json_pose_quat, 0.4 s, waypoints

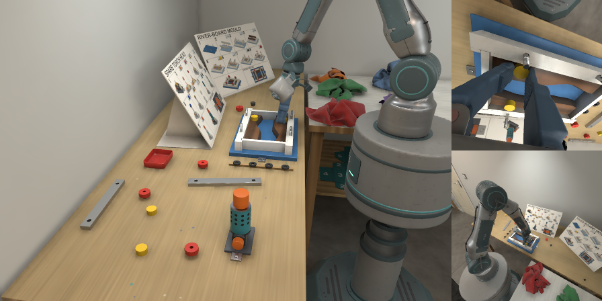R 407 -140 49, 14 8 -99, 4 100 8, 24. Base. Camera 445 1122 598, 11 -87 -48, -99 -13 0
{"arm": {"position": [0.407, -0.140, 0.049], "rotation": [0.071, 0.022, 0.996, 0.041], "gripper": 0.024}, "base": [0.000, 0.000, 0.000]}

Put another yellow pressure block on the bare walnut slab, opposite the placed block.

{"arm": {"rotation": [0.070, 0.028, 0.996, 0.040], "gripper": 0.039}}
